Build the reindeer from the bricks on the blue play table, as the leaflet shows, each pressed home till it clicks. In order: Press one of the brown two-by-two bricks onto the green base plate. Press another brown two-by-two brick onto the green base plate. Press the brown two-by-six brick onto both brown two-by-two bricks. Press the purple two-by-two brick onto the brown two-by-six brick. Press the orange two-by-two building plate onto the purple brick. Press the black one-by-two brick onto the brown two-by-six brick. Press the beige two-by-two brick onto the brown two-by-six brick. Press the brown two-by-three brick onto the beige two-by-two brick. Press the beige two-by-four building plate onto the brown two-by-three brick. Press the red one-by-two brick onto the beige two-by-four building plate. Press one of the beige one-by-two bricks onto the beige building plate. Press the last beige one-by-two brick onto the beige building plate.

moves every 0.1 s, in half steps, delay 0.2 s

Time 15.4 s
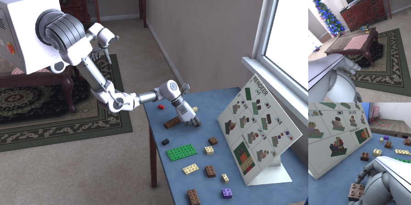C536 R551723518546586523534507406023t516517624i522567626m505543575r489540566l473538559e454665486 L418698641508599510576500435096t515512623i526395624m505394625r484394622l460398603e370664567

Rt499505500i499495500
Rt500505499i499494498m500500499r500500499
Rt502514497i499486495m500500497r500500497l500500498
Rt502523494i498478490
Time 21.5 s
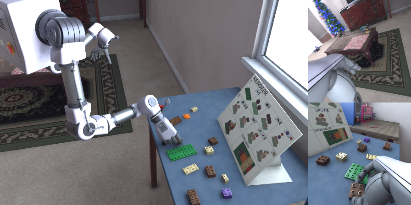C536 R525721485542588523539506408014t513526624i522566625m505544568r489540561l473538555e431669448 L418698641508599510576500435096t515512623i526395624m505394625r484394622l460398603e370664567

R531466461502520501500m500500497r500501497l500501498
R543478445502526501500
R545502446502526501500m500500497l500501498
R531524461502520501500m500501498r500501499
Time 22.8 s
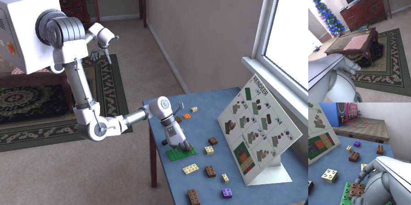C536 R535720472546588515518507402014t513526624i522566625m505545563r488543556l472540551e442666444 L418698641508599510576500435096t515512623i526395624m505394625r484394622l460398603e370664567

R492508507495502484500
R500504500495502489500t506523493
R504502495
R506502495500500500500
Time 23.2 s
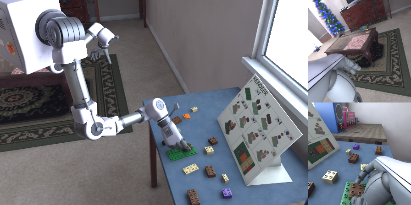C536 R534721473557582510516501401014t514526624i522566625m505545563r488543556l472540551e438668448 L418698641508599510576500435096t515512623i526395624m505394625r484394622l460398603e370664567

R507500498504498505500
R506500499505500511500
R506500499508500516500
R506500499509500519500
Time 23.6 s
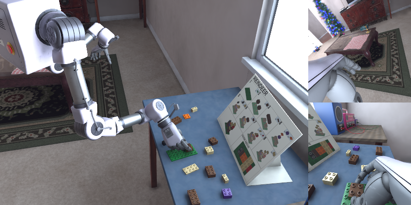C536 R535721473556582510516502401015t515526624i522566625m505545563r488543556l472540551e440668447 L418698641508599510576500435096t515512623i526395624m505394625r484394622l460398603e370664567

R504502498505500516500
R501504498505500511500
R497508500
R494514498
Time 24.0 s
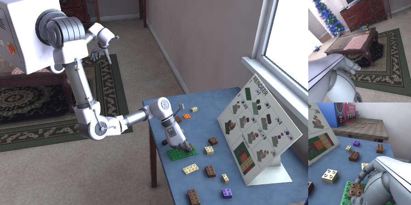C536 R536721472546588514515508402015t515526624i522566625m505545563r488543556l472540551e444666445 L418698641508599510576500435096t515512623i526395624m505394625r484394622l460398603e370664567

R493518500
R490520500
R488520499
R488522499
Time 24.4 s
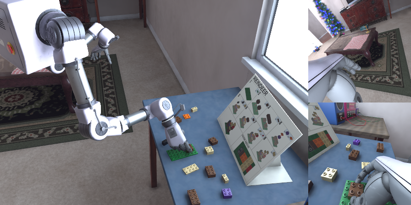C536 R536722472545588515516509402015t516526624i522566625m505545563r488543556l472540551e443666445 L418698641508599510576500435096t515512623i526395624m505394625r484394622l460398603e370664567

hold
Rt501523493
hold
hold
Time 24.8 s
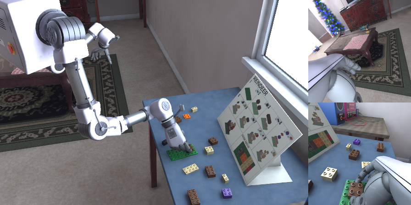C536 R536723472546587516516509402015t516526624i522566625m505545563r488543556l472540551e443666445 L418698641508599510576500435096t515512623i526395624m505394625r484394622l460398603e370664567

R493510500499500504500t501512497i499488497
R500500500499498504500t501500500i500499500
R500498500t501499500i500501500
R500496500500498500500
R500488500500498500500t501500500i500501500
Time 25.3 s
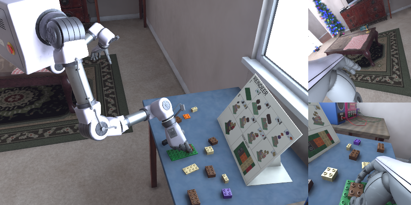C536 R536722472544588516517509402017t516524624i522567625m505545563r488543556l472540551e444666444 L418698641508599510576500435096t515512623i526395624m505394625r484394622l460398603e370665567

R500478500t500499500
R502470501t500495500i500504500m500500501
R506466502t499491500i501509500m500499505r500498504l500499504
R528466513498496503500t499489500i501512500m500498507r500499505l501497505
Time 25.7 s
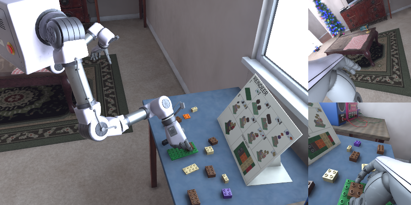C536 R536718472544588516518509402020t516523624i522569626m505545563r488543556l472540551e444666443 L418698641508599510576500435096t515512623i526395624m505394625r484394622l460398603e370664568

R551470525495492506500t499489500i501512500m500498508r500499505l501498506
R575480540493490510500t500491500i501509500m500500506r500499506l500499505
R587494547492490511500m500501504
R578502542493490510500t500497500m500501503r500499504l500500502
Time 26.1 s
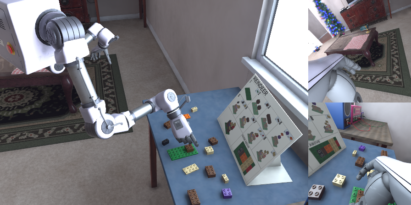C536 R546712477539591515522507403038t515510624i524583626m505543571r488542561l473538557e454665449 L418698641508599510576500435096t515512623i526395624m505394625r484394622l460398603e370664567

R564504535494492508500r500499502l500500501
R543506522495494506500
R527506515
R512504507497498500500
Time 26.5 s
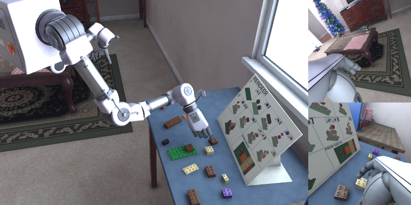C536 R559713485532594513527504404043t515507624i524585626m505544574r489540565l473538559e465662463 L418698641508599510576500435096t515512623i526395624m505394625r484394622l460398603e370664567

hold
hold
hold
R510504500t500501500i500498500
R523512499t500504500i500495500
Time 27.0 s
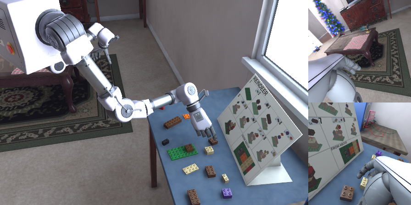C536 R561713486532594512528503404043t515507624i524585626m505544574r489540566l473538559e466662465 L418698641508599510576500435096t515512623i526395624m505394625r484394622l460398603e370664567

R527522500
R521532498t500504500i500495500
R510536500t500503500i500495500
R503530500t500503500i500495500
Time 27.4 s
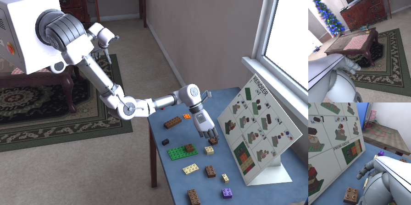C536 R566718485532594512528503404037t515511624i524580626m505544574r489540566l473538559e470660469 L418698641508599510576500435096t515512623i526395624m505394625r484394622l460398603e370664567

R500522500t500503500i500495500
R500514500t500503500i500495500
R500508500t500504500i500495500
R500502500t500504500i500495500
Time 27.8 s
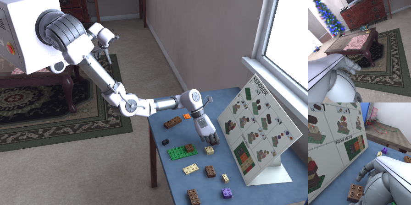C536 R566723485532594512528503404031t515514624i523575626m505544574r489540566l473538559e470660472 L418698641508599510576500435096t515512623i526395624m505394625r484394622l460398603e370664567

Rt500504500i500495500
Rt500504500i500495500
Rt500504500i500495500
Rt500504500i500495500
